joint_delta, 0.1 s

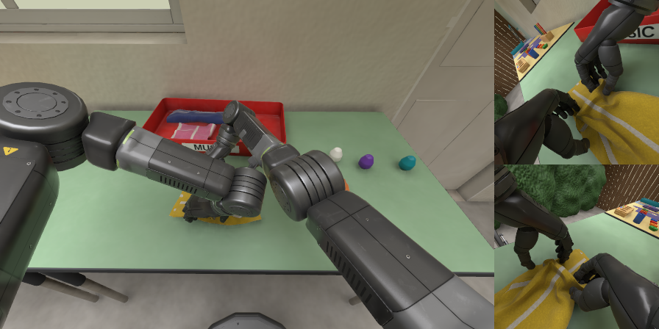R joints 82 -22 -15 8 51 -102 -78, 496 96 24, -37 -10 -92, -37 93 5, 1, tips 16 42 122, 21 58 124, 4 59 124, -12 56 121, -27 57 109. L joints 105 13 -115 113 78 -103 167, 410 97 28, 4 2 -100, -40 -91 -3, 53, tips 14 -13 124, 21 -81 125, 4 -81 125, -13 -81 121, -28 -83 109. Torso joints 209. Base. Head 0 40. Camera 140 0 515, 68 0 -73, 0 -100 0

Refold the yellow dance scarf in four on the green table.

R496500514509485496503499t500506499i500494498m500498499r500499500l500499500 L494498497493496503502501t500500500i500500500m500501500r500500500l500500500 B500500500
